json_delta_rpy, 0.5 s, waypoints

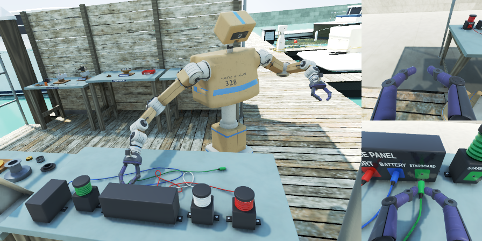R 252 -815 908, 62 -55 -56, -66 -75 0, 9, tips 0 -15 145, 0 11 146. L 404 370 1069, 72 -51 -47, -58 -81 -1, 23, tips 0 20 146, 0 -19 146. Base. Camera 1090 -943 1562, -81 42 -41, 49 87 -8

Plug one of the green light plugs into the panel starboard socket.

{"right": {"position": {"x": 15.4, "y": -13.3, "z": -2.8}, "rotation": {"roll": 0.1, "pitch": -0.5, "yaw": 0.0}, "grip": 0.00, "thumb": {"thumb_x": 0.0, "thumb_y": 16.8, "thumb_z": -7.5}, "index": {"index_x": 0.0, "index_y": -24.2, "index_z": -13.2}}, "left": {"position": {"x": 0.3, "y": -0.2, "z": 0.1}, "thumb": {"thumb_x": 0.0, "thumb_y": -0.8, "thumb_z": 0.7}, "index": {"index_x": 0.0, "index_y": -0.1, "index_z": 0.0}}, "base": {"forward": -0.1, "left": 0.0, "turn_left": 0.0}}
